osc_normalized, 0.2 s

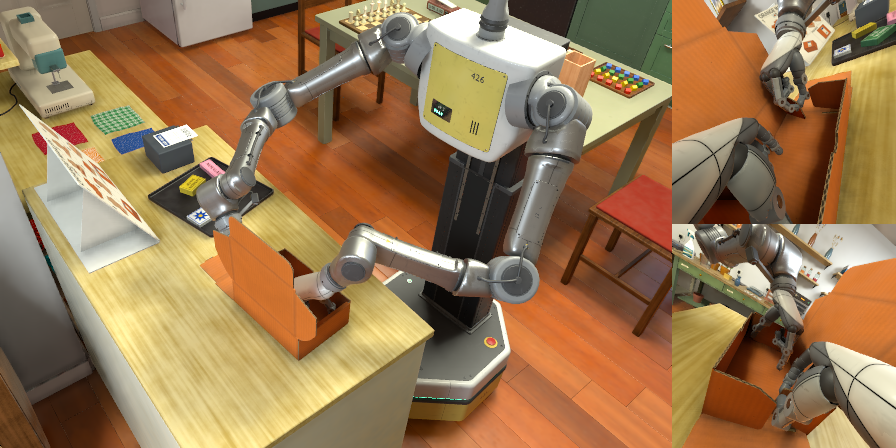R 689 -93 39, -3 27 -96, 26 93 25, 0, tips 19 44 122, 20 60 123, 7 49 67, -11 47 59. L 661 37 27, -3 -6 -100, -74 67 -2, 75, tips 8 17 129, 16 -101 136, 7 -47 80, -11 -44 71. Camera 1231 710 1096, -52 -53 -67, -74 68 4

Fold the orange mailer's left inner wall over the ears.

[0.000, 0.000, 0.000, 0.000, 0.000, 0.000, 0.99, 0.000, 0.000, 0.000, 0.000, 0.000, 0.000, 0.000, 0.000, 0.000, 0.000, 0.000, 0.000, 0.002, -0.002, -0.069, 0.003, 0.016, 0.007, -0.44, 0.001, -0.019, 0.004, 0.000, 0.000, 0.000, 0.000, 0.000, 0.000, 0.000, 0.000, 0.000]
